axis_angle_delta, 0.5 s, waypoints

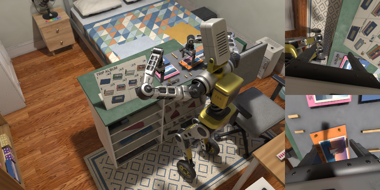R 457 -264 894, 0 1 -100, 100 -9 0, 106. L 339 229 1102, 0 0 -100, 98 -19 0, 102. Base. Camera -495 1079 2245, 51 -43 -75, -67 -74 -3

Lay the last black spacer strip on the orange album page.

right position: -2.4 9.2 3.5; rotation: -0.57 0.15 0.80 0.7; gripper: 2.4
left position: 0.1 0.0 0.0
base: 0.0 0.0 0.0
